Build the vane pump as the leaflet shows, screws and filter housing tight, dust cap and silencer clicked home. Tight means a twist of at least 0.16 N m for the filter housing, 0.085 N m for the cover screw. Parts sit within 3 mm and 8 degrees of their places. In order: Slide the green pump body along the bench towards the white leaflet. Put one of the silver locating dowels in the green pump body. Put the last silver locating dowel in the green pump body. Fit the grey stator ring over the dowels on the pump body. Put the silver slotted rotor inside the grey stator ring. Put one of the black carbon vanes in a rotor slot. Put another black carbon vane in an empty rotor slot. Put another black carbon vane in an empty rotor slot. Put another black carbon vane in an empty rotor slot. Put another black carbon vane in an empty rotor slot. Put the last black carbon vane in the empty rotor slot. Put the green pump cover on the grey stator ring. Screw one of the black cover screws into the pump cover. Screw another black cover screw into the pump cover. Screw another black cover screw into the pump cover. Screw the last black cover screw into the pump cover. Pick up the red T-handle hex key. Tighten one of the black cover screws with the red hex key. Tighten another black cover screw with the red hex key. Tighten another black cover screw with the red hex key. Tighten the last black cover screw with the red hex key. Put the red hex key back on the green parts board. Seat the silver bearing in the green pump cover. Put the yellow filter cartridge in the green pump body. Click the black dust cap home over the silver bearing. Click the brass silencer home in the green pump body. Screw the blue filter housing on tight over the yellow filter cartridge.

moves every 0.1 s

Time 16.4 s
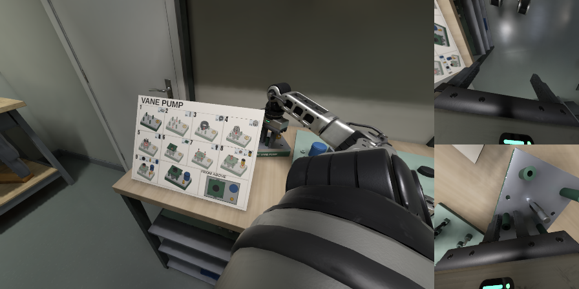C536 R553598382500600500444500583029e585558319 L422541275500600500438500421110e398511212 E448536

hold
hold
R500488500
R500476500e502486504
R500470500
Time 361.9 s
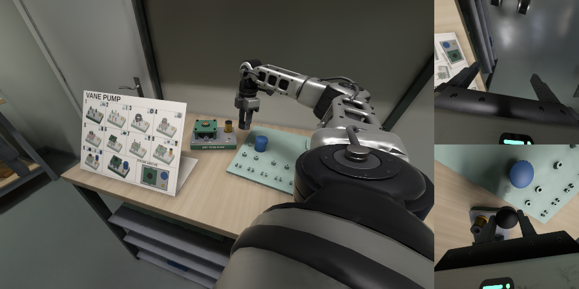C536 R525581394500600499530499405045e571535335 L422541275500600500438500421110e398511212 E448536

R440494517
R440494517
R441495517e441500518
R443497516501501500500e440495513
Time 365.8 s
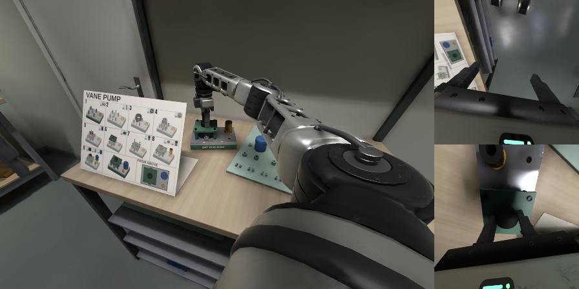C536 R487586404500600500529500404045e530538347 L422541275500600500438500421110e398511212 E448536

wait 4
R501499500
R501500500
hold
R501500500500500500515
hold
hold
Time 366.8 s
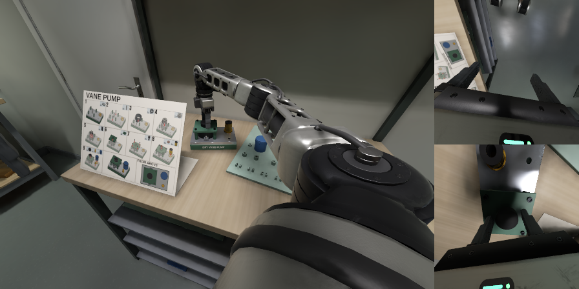C536 R488586404500600500529500404060e530538347 L422541275500600500438500421110e398511212 E448536

hold
hold
hold
hold
R499492500
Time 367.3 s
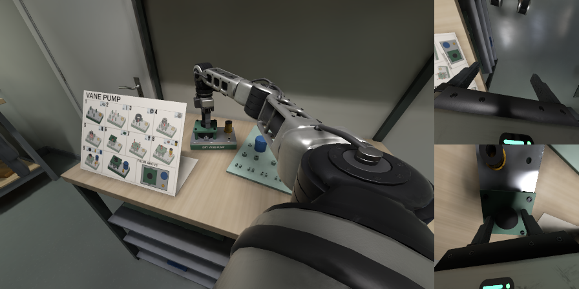C536 R488586404500600500529500404060e530538347 L422541275500600500438500421110e398511212 E448536

R502484499
R517484493
R535491487500501500500
R551498482500502500500
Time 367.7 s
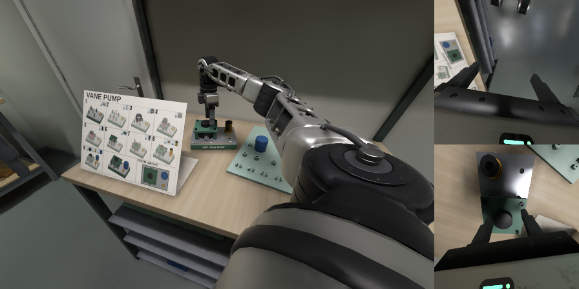C536 R495580402500600501529501404060e540537346 L422541275500600500438500421110e398511212 E448536

R559502478499502500476
R562504476499502500500
R562506475499502500500
R561507475499502500500
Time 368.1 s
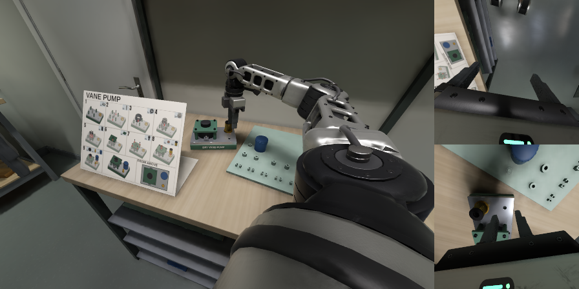C536 R519581392500600501526500403036e567536338 L422541275500600500438500421110e398511212 E448536

R561507476499502500500
R562507476500502500500e547487463
R562506476500502500500
R561506476499502500500
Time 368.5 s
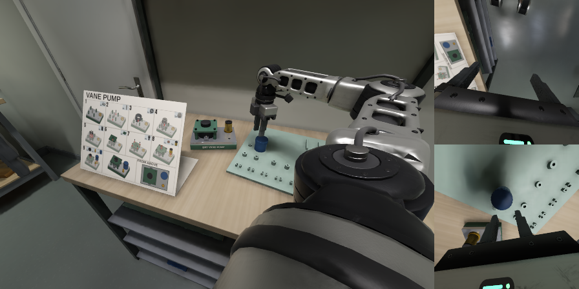C536 R545584382500600501523501403036e587530322 L422541275500600500438500421110e398511212 E448536

R561507477
R560507477500502500500e526490459
R560507476500502500500e522493460
R561506476500502500500e518495462
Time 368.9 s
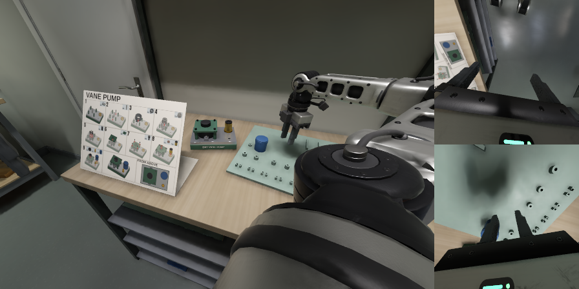C536 R571587372500600500520500402036e598526305 L422541275500600500438500421110e398511212 E448536

R561506477e515498463
R561507477500502500500e512500466
R559507477e509501471
R550505480499502499500e506502478
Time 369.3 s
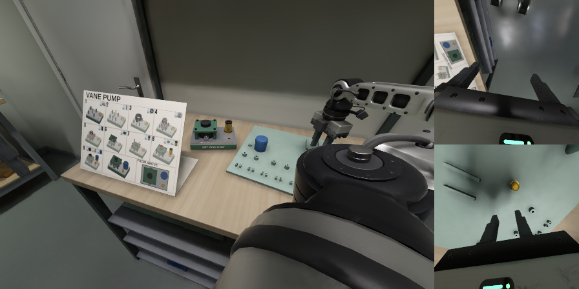C536 R597590362499600500518500402036e603525290 L422541275500600500438500421110e398511212 E448536

R538504485
R521503492
hold
hold
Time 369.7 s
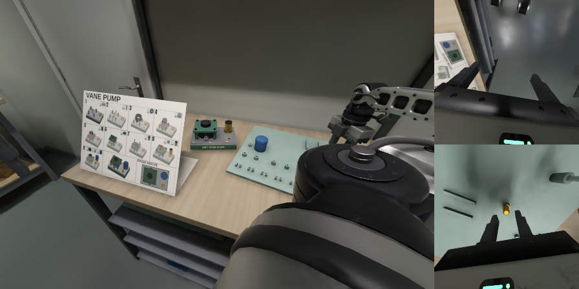C536 R607591357500600500517500401036e604526286 L422541275500600500438500421110e398511212 E448536

hold
hold
R501511500
R501522501
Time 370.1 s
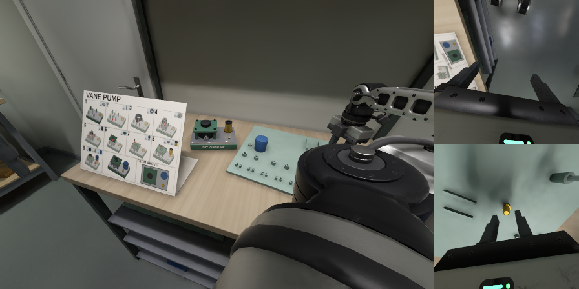C536 R607593357500600500517500401036e604526286 L422541275500600500438500421110e398511212 E448536

R500526501
R500522500
R500513500
hold
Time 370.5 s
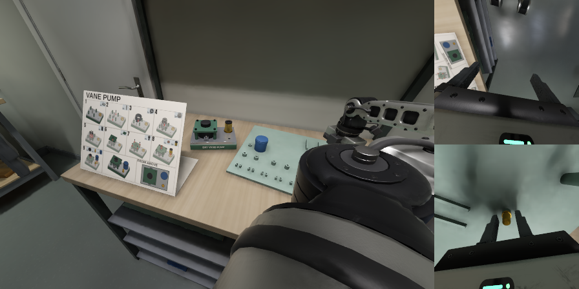C536 R607602358500600500517500401036e604529288 L422541275500600500438500421110e398511212 E448536

hold
R500500499500500500464
hold
R500500500
